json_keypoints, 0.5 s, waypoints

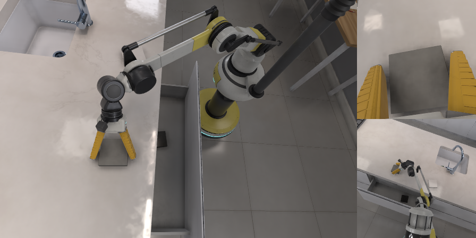R 666 622 419, -3 67 -74, 100 5 0, 111. Camera 535 779 1127, -13 -43 -90, -99 -2 15
{"arm": {"points": [669.0, 541.5, 508.2, 600.1, 618.4, 418.6, 731.0, 624.7, 419.2]}}

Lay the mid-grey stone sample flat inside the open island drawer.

{"arm": {"points": [669.1, 541.3, 508.3, 613.3, 618.9, 418.8, 718.1, 623.9, 419.2]}}
